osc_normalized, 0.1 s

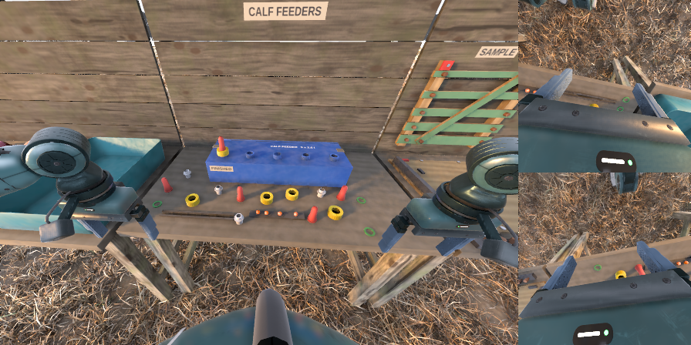R 320 -307 227, 0 1 -100, 0 100 1, 110. L 321 311 226, 0 1 -100, 0 100 1, 110. Base. Head 3 38. Camera 116 5 568, 79 4 -61, 5 -100 0

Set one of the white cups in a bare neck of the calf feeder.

[0.000, 0.000, 0.000, 0.000, 0.000, 0.000, -1.00, 0.000, 0.000, 0.000, 0.000, 0.000, 0.000, -1.00, 0.010, -0.001, 0.000, 0.000, 0.000]
